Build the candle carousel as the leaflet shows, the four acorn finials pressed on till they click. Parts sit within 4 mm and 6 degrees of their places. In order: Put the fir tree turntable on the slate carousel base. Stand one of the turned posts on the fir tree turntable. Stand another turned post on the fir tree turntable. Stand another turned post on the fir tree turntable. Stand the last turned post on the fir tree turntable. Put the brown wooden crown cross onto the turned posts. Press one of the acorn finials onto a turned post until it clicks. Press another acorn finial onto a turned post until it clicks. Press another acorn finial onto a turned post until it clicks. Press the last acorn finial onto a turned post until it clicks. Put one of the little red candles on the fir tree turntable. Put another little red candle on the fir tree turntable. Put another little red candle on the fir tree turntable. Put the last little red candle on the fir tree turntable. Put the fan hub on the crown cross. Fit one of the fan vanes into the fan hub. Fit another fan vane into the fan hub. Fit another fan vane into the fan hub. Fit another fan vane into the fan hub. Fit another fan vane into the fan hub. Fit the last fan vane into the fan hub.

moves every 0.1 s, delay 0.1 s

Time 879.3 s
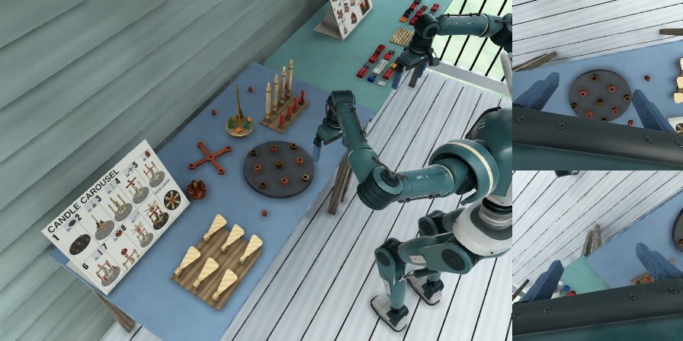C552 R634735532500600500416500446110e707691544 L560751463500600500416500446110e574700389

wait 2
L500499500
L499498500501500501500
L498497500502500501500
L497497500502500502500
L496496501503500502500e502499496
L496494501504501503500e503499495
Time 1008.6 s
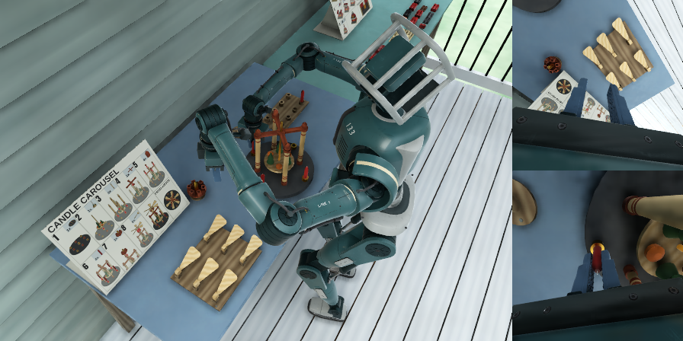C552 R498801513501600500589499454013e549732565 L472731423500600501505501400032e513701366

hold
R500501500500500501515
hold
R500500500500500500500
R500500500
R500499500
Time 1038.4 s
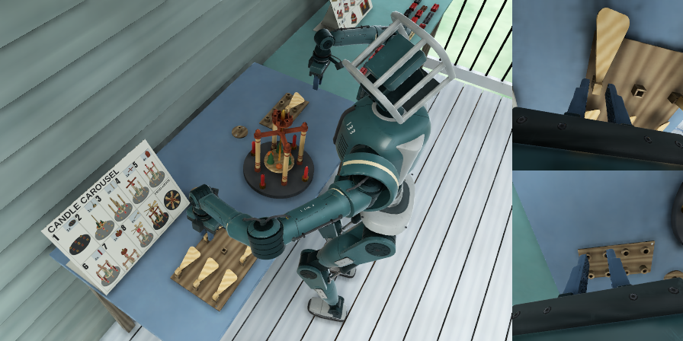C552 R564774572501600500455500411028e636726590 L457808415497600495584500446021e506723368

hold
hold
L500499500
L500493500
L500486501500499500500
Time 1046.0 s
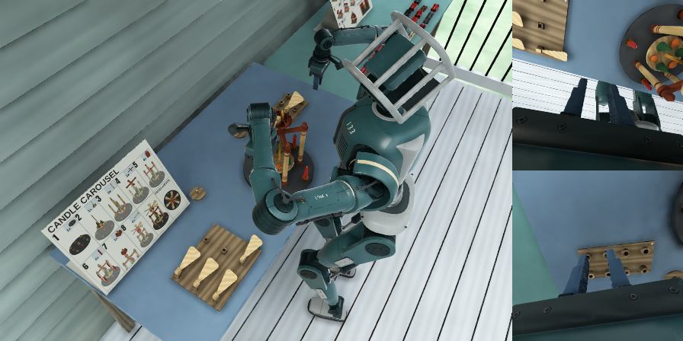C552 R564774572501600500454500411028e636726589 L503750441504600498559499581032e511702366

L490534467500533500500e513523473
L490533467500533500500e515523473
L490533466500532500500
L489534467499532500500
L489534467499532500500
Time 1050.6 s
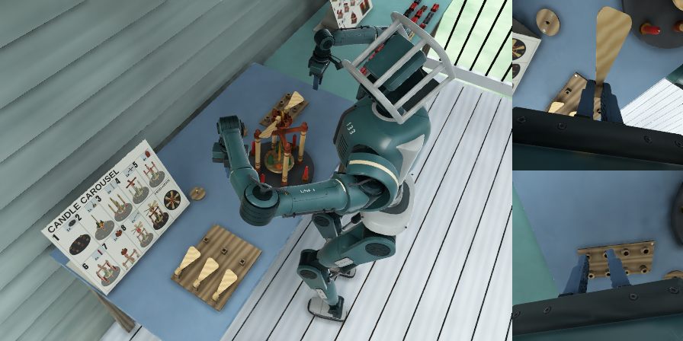C552 R564774572501600500455500411028e636726590 L480764457500600494600500496011e500704390

L525466548501486500500
L531466546501486500500e504476541
L535467543500486500500
L538468542500486500500
L540469540500487500500
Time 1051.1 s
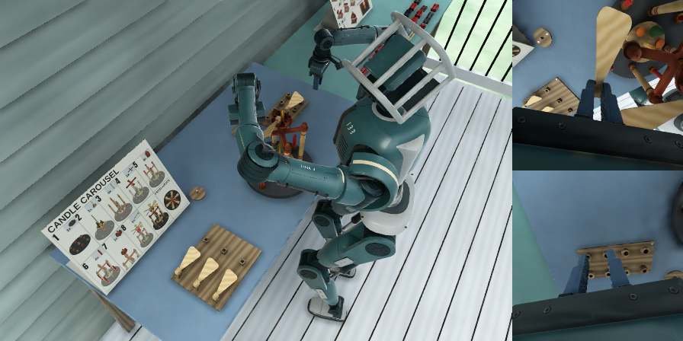C552 R564774572501600500454500411028e636726590 L496746482501600495598500522011e502693412

L540469539500487500500
L537474537501488500500
L533481532501489500500
L524492523500492500500
L516502515500495500500
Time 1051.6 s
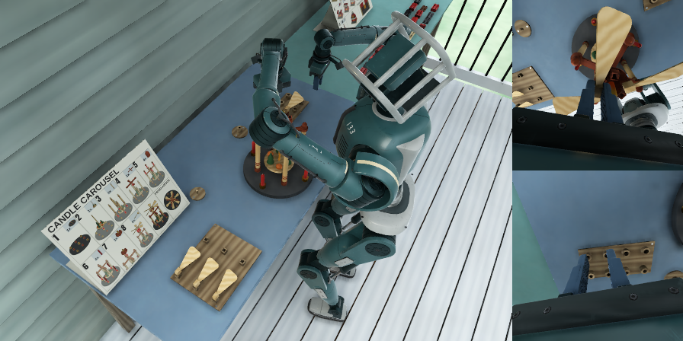C552 R564774572501600500454500411028e636726590 L515732501502600496590500543011e510685430

L507507508
L502506502
L500503500
hold
hold
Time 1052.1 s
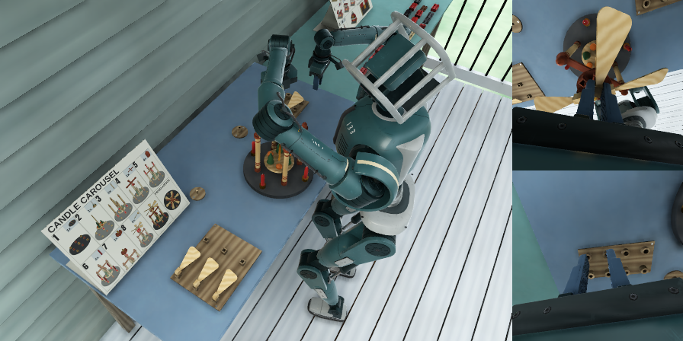C552 R564774572501600500455500411028e636726590 L518735504502600496589500545011e511685432

L500504500500499500500
L500507499
L500508499
L500507500
L500507500
L500508499501500500500
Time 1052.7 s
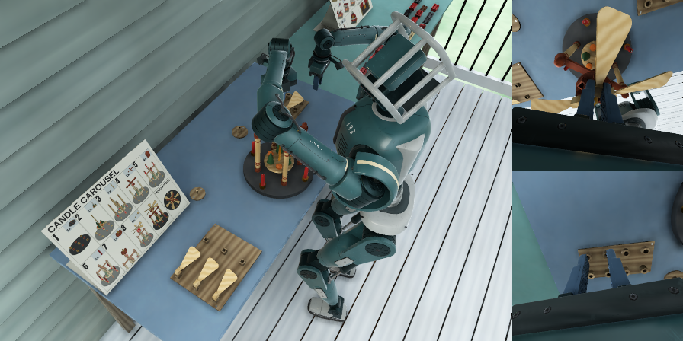C552 R564774572501600500454500411028e636726590 L518738504502600496589500546011e510687432

L500508499502500500500e499500496
L500508499
hold
hold
L500500500
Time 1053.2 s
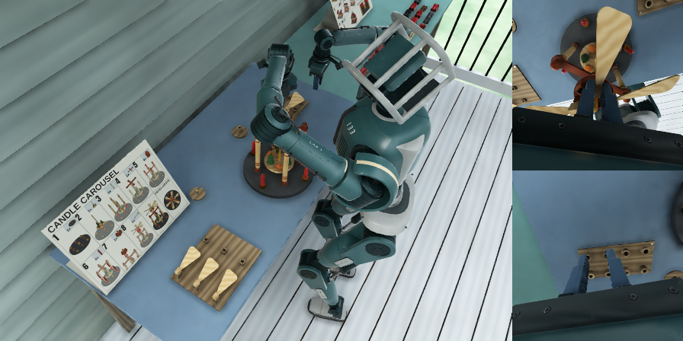C552 R564774572501600500454500411028e636726590 L518741504502600497589499546011e509687431

hold
hold
hold
L500500500500501500510
L500500500500501500509
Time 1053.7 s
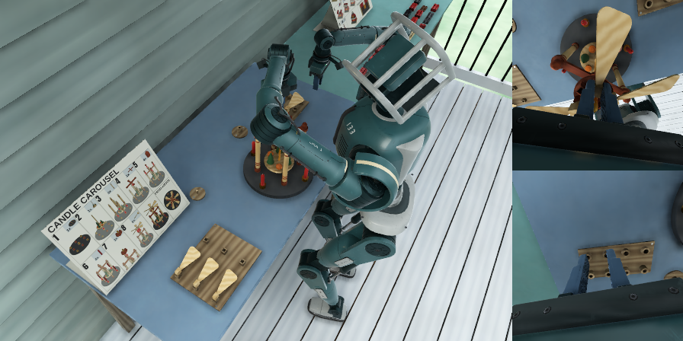C552 R564774572501600500454500411028e636726590 L518741504502600497589499546013e509687431

hold
hold
hold
L500495500500499500500
L500488500
L499482498500500500500
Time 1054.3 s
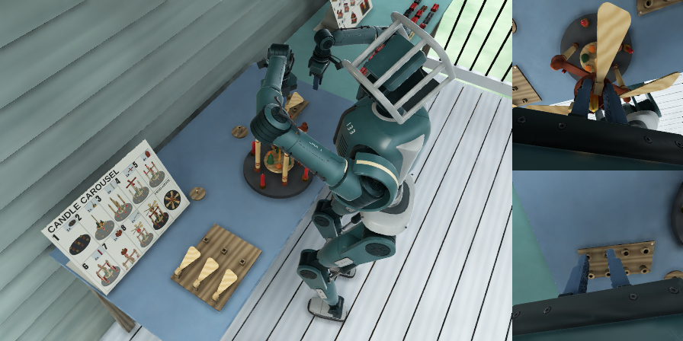C552 R564774572501600500455500411028e636726590 L518740504502600497589499546020e510686431

L496479494500502500512
L489481480500505500500
L481484464500508500500
L475490451500511500500
L472495445499513500500
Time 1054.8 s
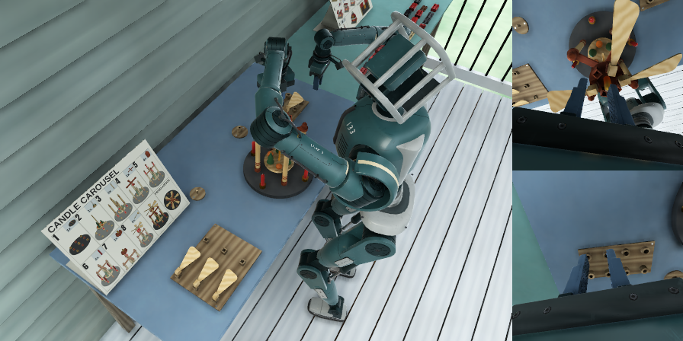C552 R564774572501600500454500411028e636726590 L512731493502600497592499538032e507685417

L471502444499513500500
L471508444499513500500e495513446
L472514445499513500500e498516447
L473519446500513500500e500521449
L474525448500513500500e503524452
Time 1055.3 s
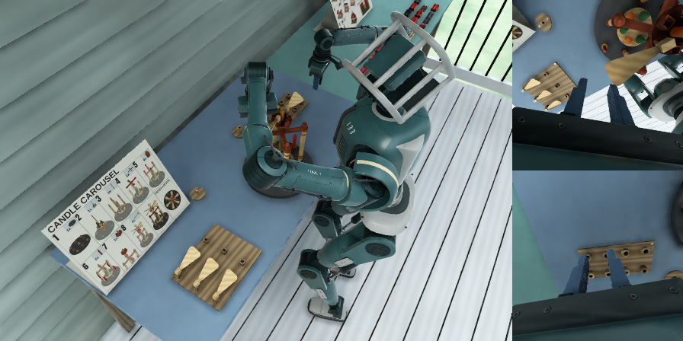C552 R564774572501600500454500411028e636726589 L497734463501600497599500515032e505693388

L474528449499512500500
L475531451499511500500
L475534452499511500500
L476535453500511501500
L476535453500511501500
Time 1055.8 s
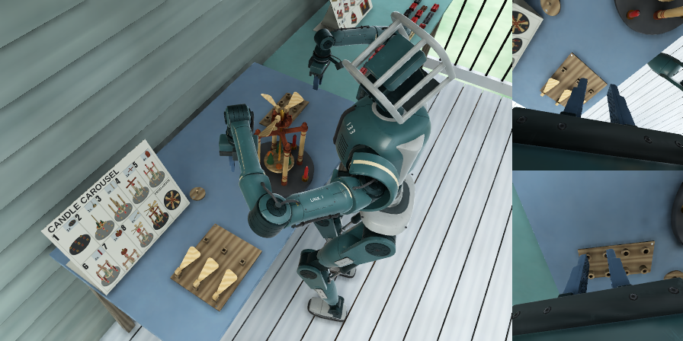C552 R564774572501600500454500411028e636726590 L484751436500600496600500493032e510707366

L476535453500512500500e518519469
L476535453499512500500
L476535453500511501500
L476535453500511501500
L476535453500511501500
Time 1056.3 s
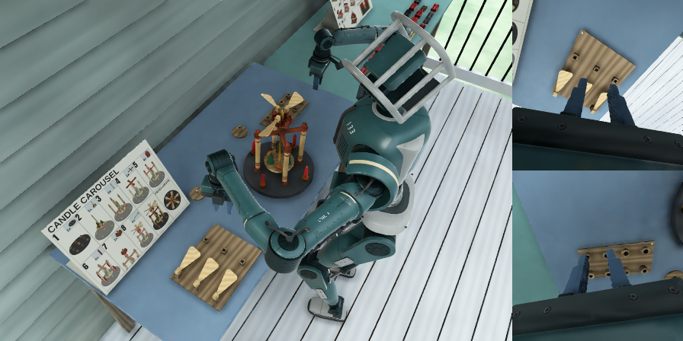C552 R564774572501600500455500411028e636726590 L471770410498600497596501473032e519718352

L476535453499511500500
L476535453499511500500
L476534454500511501500
L478532457500511501500
L480528462500509501500
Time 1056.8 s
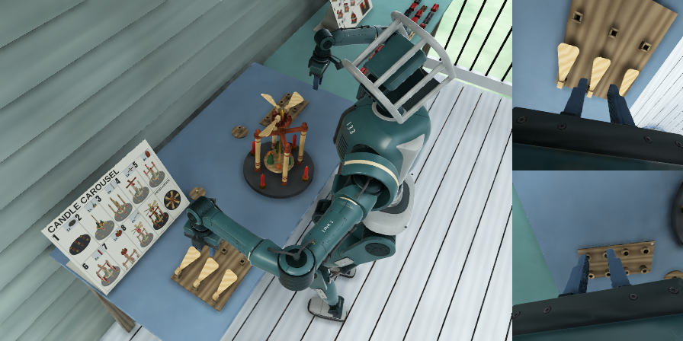C552 R564774572501600500455500411028e636726589 L459788385497600497589501454032e524724348

L485523472500507501500
L490518483500505501500
L495512492e496500502
L498508497
L499503500500500500500
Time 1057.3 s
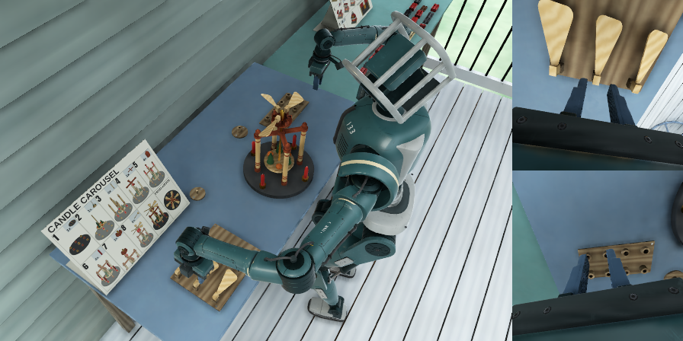C552 R564774572501600500454500411028e636725589 L453799374496600497584501446032e523725348

hold
hold
hold
hold
L499506500
L499513499
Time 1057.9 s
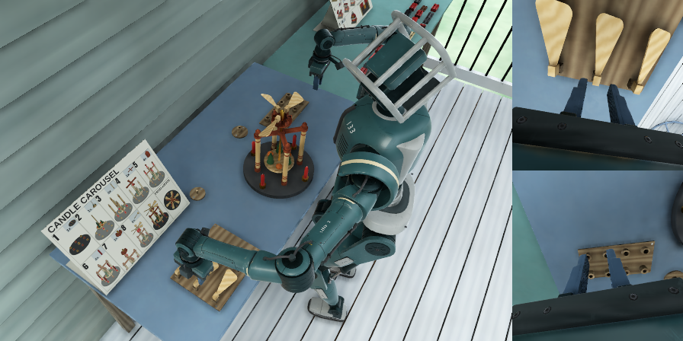C552 R564774572501600500455500411028e636725589 L453800374496600497584501446032e522726349

L499518499
L499519500500500501494
L500515500
L500511499500500500474
hold
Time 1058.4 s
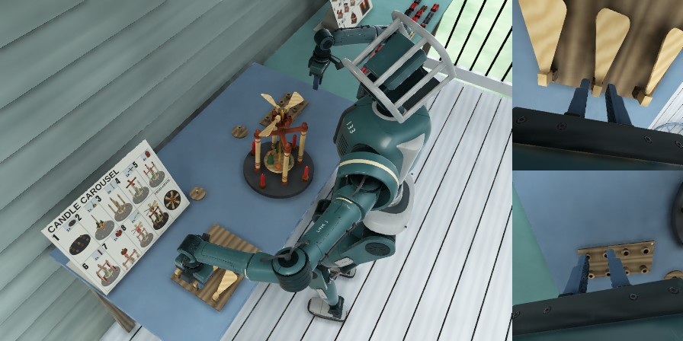C552 R564774572501600500454500411028e636725589 L453808373496600496584502446017e521728350

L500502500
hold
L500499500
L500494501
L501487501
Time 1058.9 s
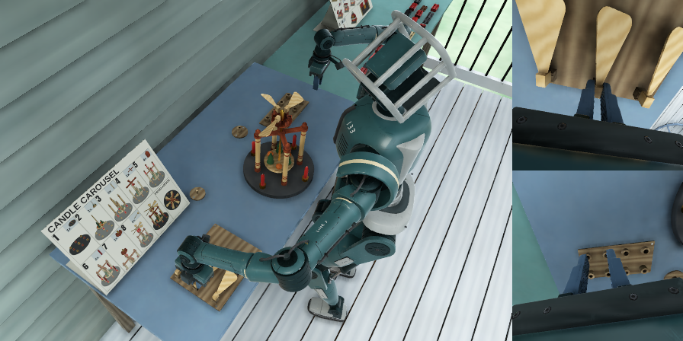C552 R564774572501600500454500411028e636725589 L453808373496600496584501446011e521728350

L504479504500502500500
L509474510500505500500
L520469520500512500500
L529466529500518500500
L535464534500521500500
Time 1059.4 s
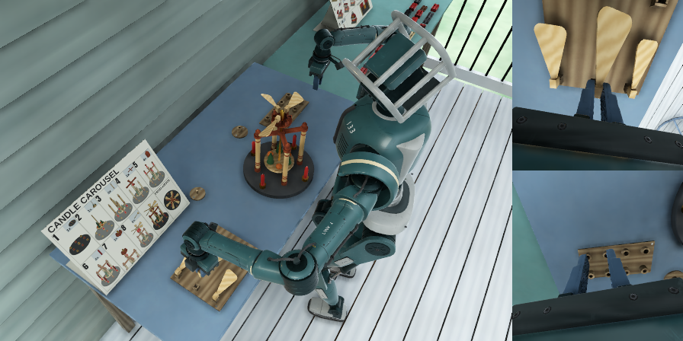C552 R564774572501600500454500411028e636725590 L460793382495600497574502433011e527725345

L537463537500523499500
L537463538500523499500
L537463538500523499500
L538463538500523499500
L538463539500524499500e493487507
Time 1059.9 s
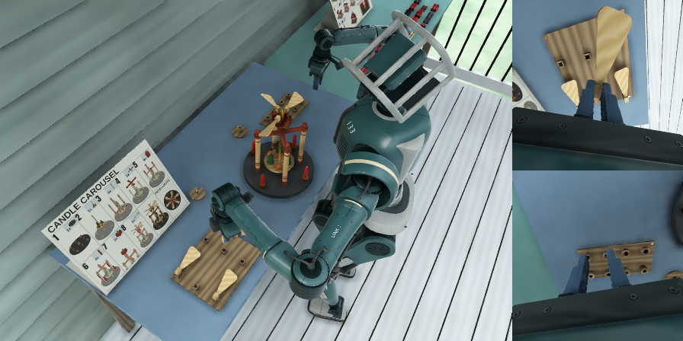C552 R564774572501600500454500411028e636725590 L480774402494600499540502409011e530722343

L536465541500524499500
L535465543500524499500
L534468546499525499500
L533470548500526499500
L531472551500526499500e472473535
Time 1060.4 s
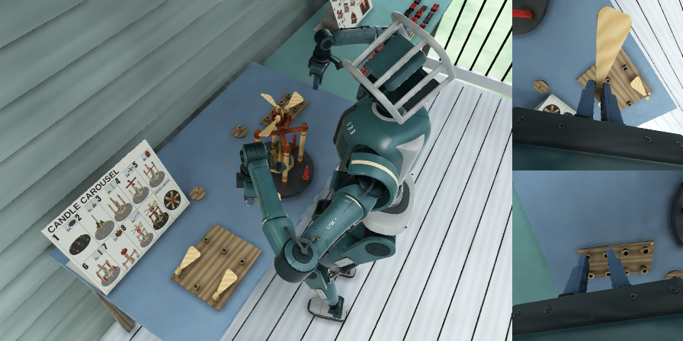C552 R564774572501600500454500411028e636726590 L498756425494600501496501400011e520713353

L530473553500526499500
L528475555500527499500
L526477556500527499500
L524480558501527500500e479477557
L523481559501527500500e484478560
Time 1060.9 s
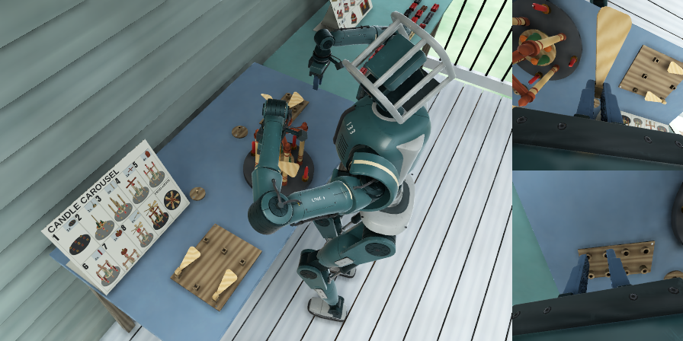C552 R564774572501600500455500411028e636726590 L512743454496600503450501414011e506699379

L522482559500527500500e489481562
L522483558500527500500e494485562
L520485553501525500500e498489556
L517488546501521500500e501492547
L512493534501516500500
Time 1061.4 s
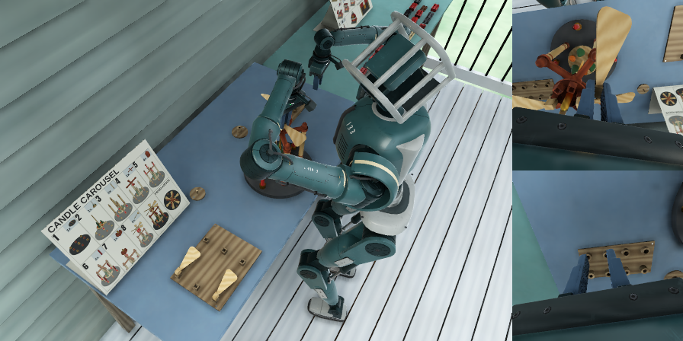C552 R564774572501600500454500411028e636726590 L523734483497600505416500445011e503691410

L508499523501511500500
L504502512
L501503505500502500500
L500503501
hold
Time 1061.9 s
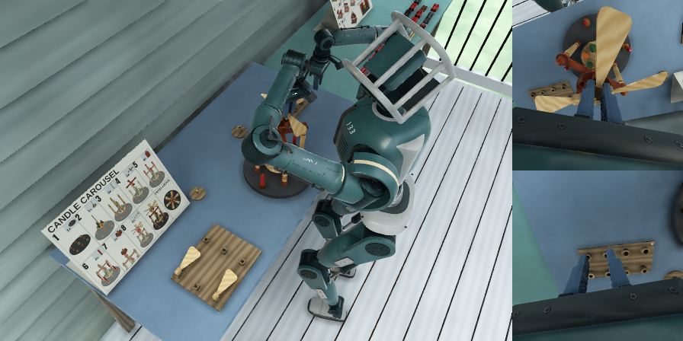C552 R564774572501600500455500411028e636726590 L525735490498600505411500454011e503691416

L500500500
hold
L500500500
L500503502
L500506503
L500507502
L500507501
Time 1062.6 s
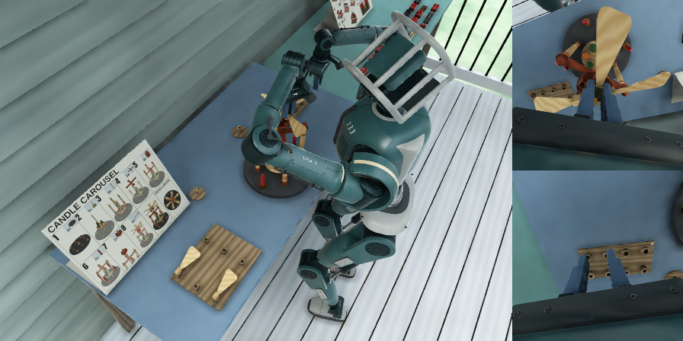C552 R564774572501600500454500411028e636726590 L525736491498600505411500454011e503692417

L499508500
L499508499499500499500
L500509499
L500508499499500499500
L500505499
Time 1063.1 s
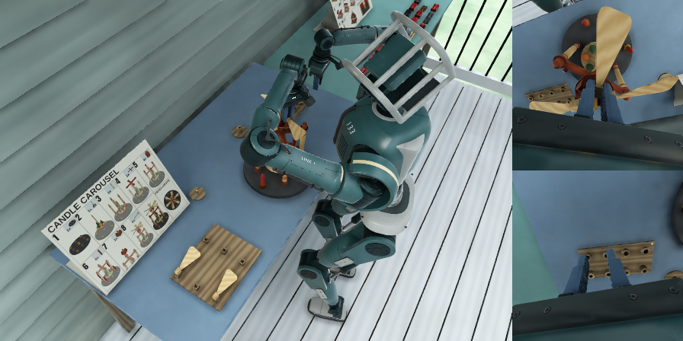C552 R564774572501600500454500411028e636726590 L525741490499600504411501454011e502695417

hold
hold
hold
L500500500500500500510
L500500500500500500509
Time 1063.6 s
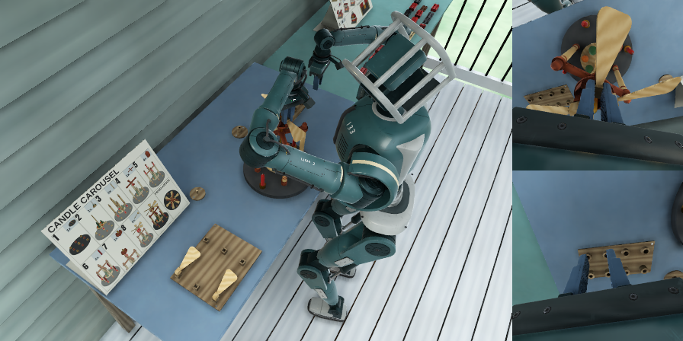C552 R564774572501600500454500411028e636726590 L525741490499600504411501454012e502695417

hold
hold
L500496500
L500489500
L499482497500499500500
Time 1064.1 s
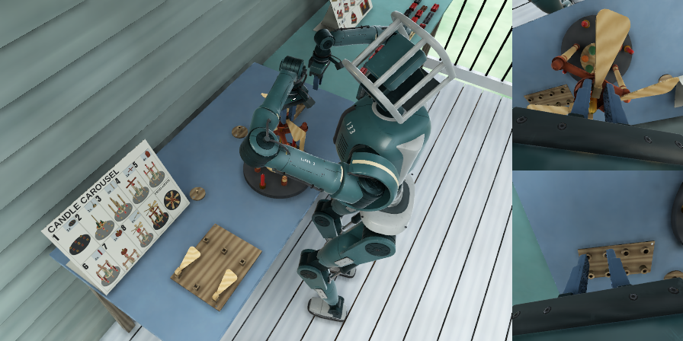C552 R564774572501600500455500411028e636726590 L525739490499600504411501454020e502694417

L495479493500496500500
L485480483500490500512e503490479
L473483469500482500500e502493463
L464490457500476500500e501500452
L459497451500472500500e501506448
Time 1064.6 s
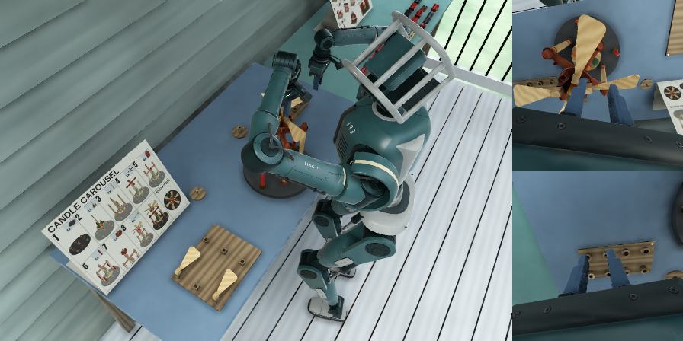C552 R564774572501600500455500411028e636726590 L515730478498600504425501434032e503691403

L458504451500471500500e503510449
L458511451500472500500e505514452
L459518452499473500500e507517455
L460523453499473500500
L462528455500474500500
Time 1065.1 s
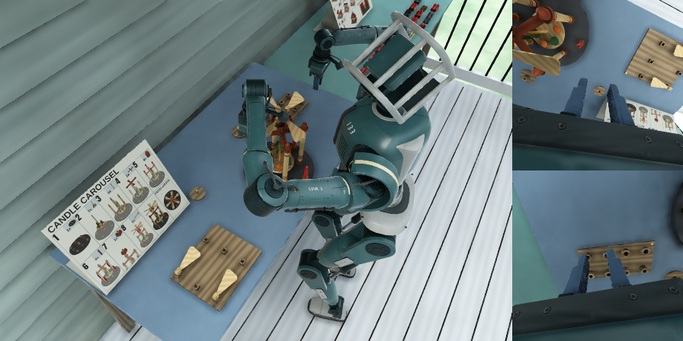C552 R564774572501600500454500411028e636726589 L493737451497600503467502406032e506699378

L463533457500475501500
L464536459499476501500
L465537459499476501500
L465537459500476501500e511516478
L466537459500476500500
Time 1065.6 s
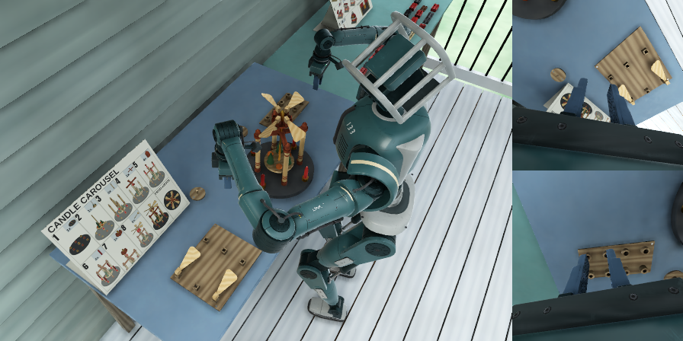C552 R564774572501600500454500411028e636726590 L474756429496600501512501401032e511710363

L466537460500477500500
L465538460499477501500
L465538459499477501500
L465538459500476501500
L466538459500476501500
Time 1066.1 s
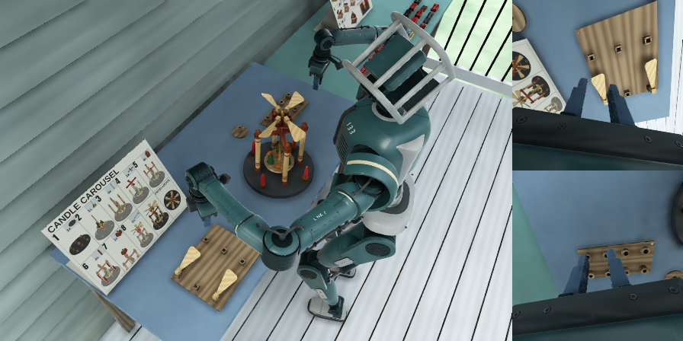C552 R564774572501600500454500411028e636726590 L455777406496600498553500415032e514719358

L465538460500476501500
L467535462500478501500e491510509
L470532466500480500500e490509512
L476526474500484501500e490509512
L484521483500490501500
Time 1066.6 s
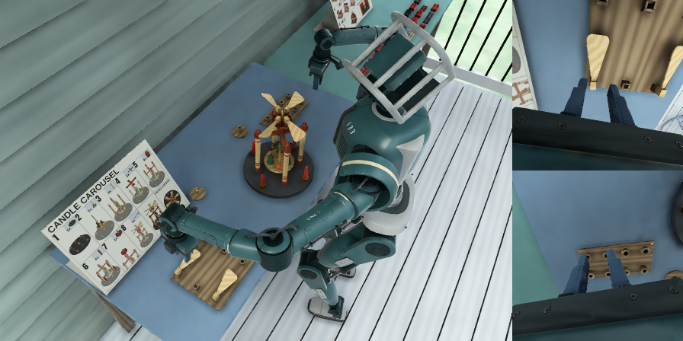C552 R564774572501600500455500411028e636726590 L440795386497600497581500442032e510725362

L490514491500495501500
L495509497
L498504500
L500502501500500500500
hold
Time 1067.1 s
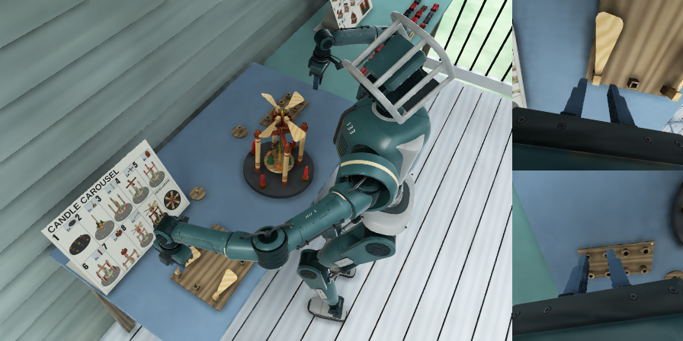C552 R564774572501600500454500411028e636726590 L437799384497600496584501445032e509727364

hold
hold
L500506500500500501500
L499512500
L499517499
L499518500500500501494
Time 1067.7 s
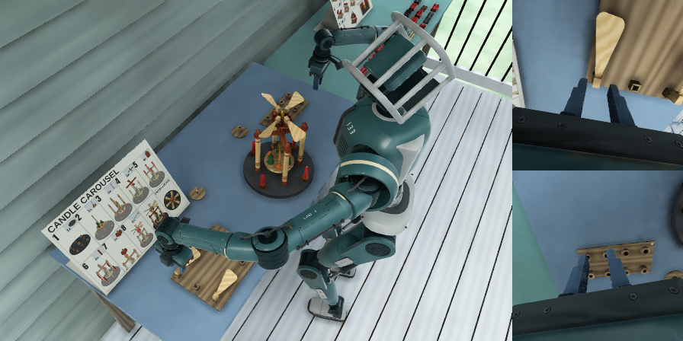C552 R564774572501600500455500411028e636726590 L437803384496600496584501445032e508728365

L499515500
L499510500500500500471
L500505500
hold
L500500500
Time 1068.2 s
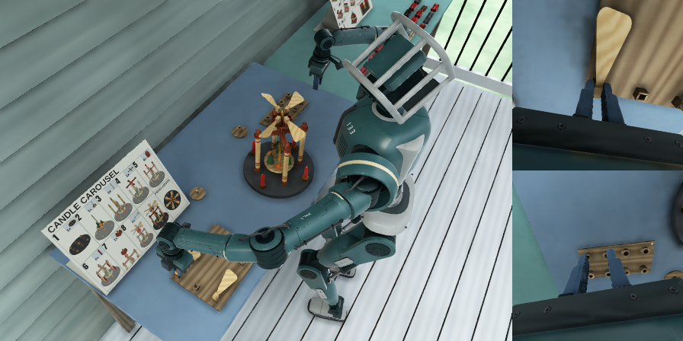C552 R564774572501600500455500411028e636726590 L437808384496600496584501445011e508731366

L500499500
L500494500
L501486501
L502478505500498500500
L505475512500495500500
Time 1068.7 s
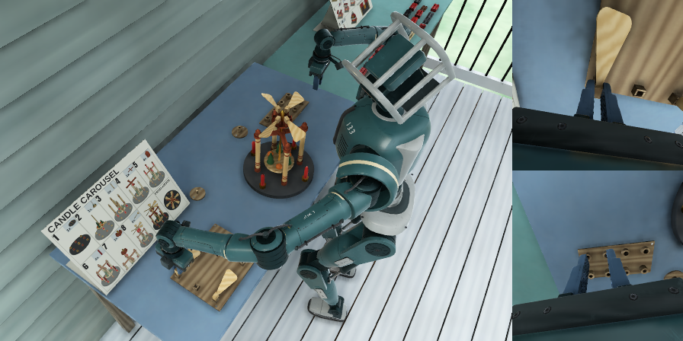C552 R564774572501600500454500411028e636726590 L437803385496600496584502446011e508728364

L510470525500488500500
L516466538500482500500
L519463546500478499500
L520463548500477499500e493481511
L519463549500477499500
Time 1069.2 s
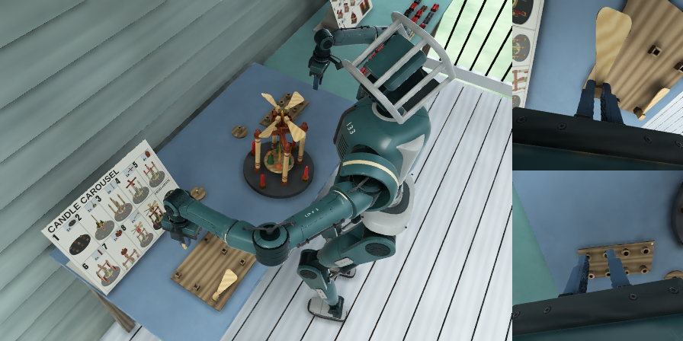C552 R564774572501600500454500411028e636726590 L445785404497600495597502476011e508720365

L520463549500477500500
L521463549500477500500
L521463549500476500500
L523465549500476499500
L526466549500475499500
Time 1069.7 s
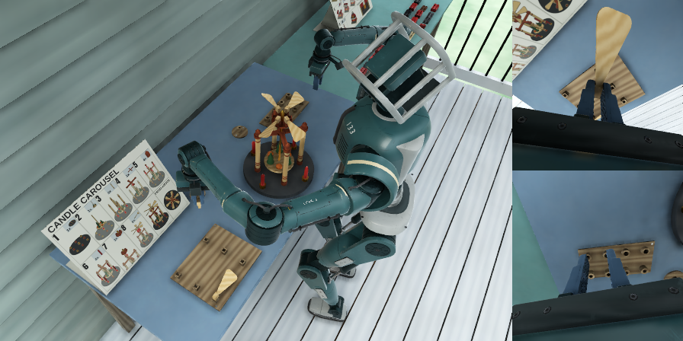C552 R564774572501600500455500411028e636726590 L456766431500600495598501518011e503711375

L528468548500475499500e494479527
L531470548501474500500
L533472548501474500500
L536474547500474500500
L538476546500473499500
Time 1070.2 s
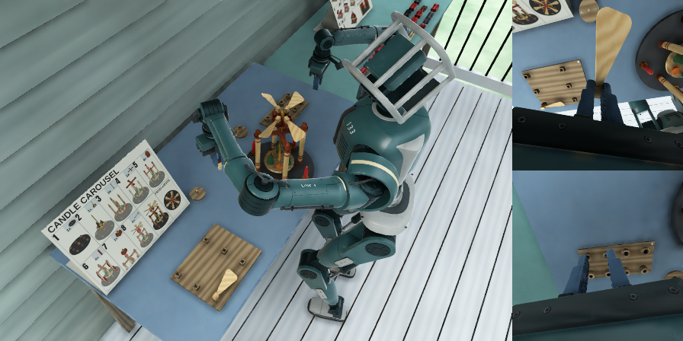C552 R564774572501600500454500411028e636726590 L473750457502600496579501561011e501701390

L541477545501472499500
L543479544501472500500e505477531
L544481543500473500500
L545483543500473500500
L544483543501473499500
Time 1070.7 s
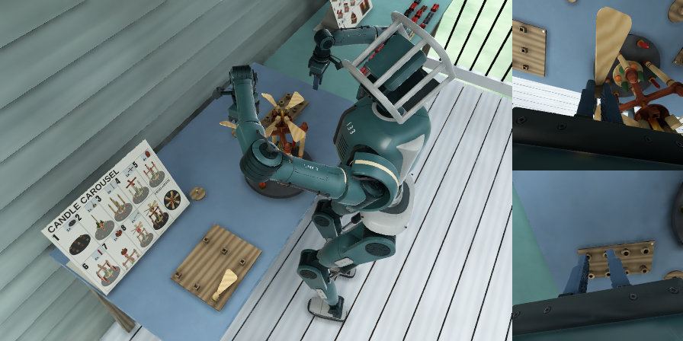C552 R564774572501600500454500411028e636726590 L496739481504600498540500591011e504690408

L540485539501475499500
L535487533500478500500
L526493525500484500500
L518498517501489500500
L509503508501494499500
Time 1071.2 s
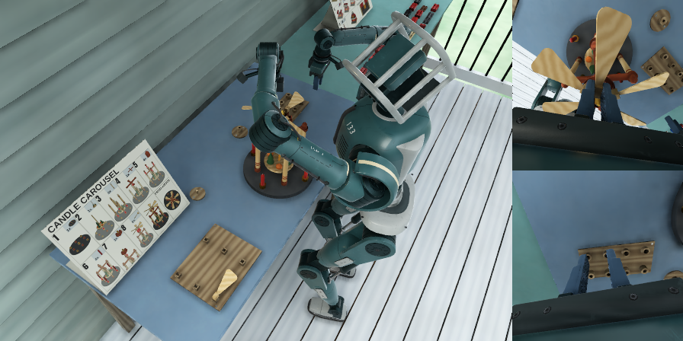C552 R564774572501600500455500411028e636726590 L512734497505600500507499600011e509683422

L504504503
hold
hold
hold
L500503500
L500507500
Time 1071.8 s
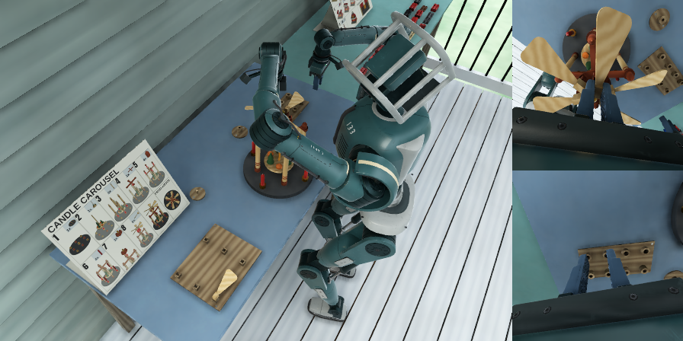C552 R564774572501600500455500411028e636726590 L513735498506600501505499600011e509684422

L500508500
L500508499
L500508500500500501500
L500508500
L501508500500500501500
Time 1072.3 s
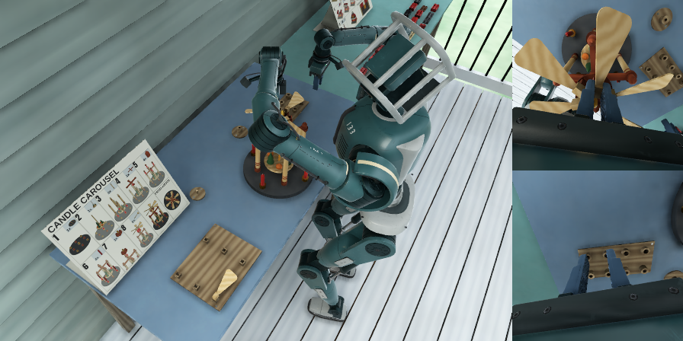C552 R564774572501600500454500411028e636726590 L513739498505600501505499600011e508685422

L501508499500500501500
L500505500500500501500
hold
L500500500
hold
